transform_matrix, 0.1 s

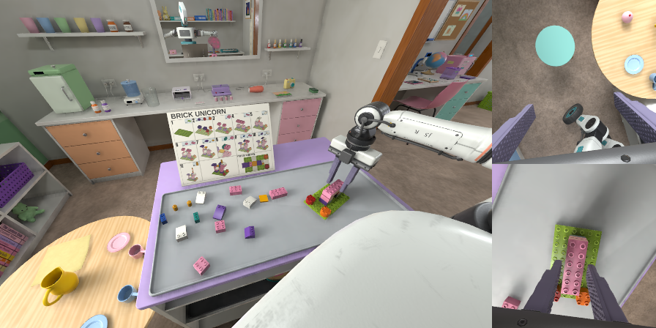R 270 -562 89, 0 0 -100, -100 2 0, 41. L 255 500 180, 0 0 -100, 84 -55 0, 128. Base. Head -37 40. Camera 138 -51 532, 61 -46 -65, -60 -80 0
right matrix: -0.022 -1.000 0.002 0.270 -1.000 0.022 0.003 -0.562 -0.003 -0.002 -1.000 0.089; gripper: 0.041
left matrix: 0.548 0.836 0.002 0.255 0.836 -0.548 -0.003 0.500 -0.001 0.003 -1.000 0.180; gripper: 0.128
base: 0.000 0.000 0.000
head: -0.648 0.702

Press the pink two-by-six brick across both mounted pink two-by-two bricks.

right matrix: -0.023 -1.000 0.001 0.270 -1.000 0.023 0.004 -0.579 -0.004 -0.001 -1.000 0.099; gripper: 0.001
head: -0.646 0.702
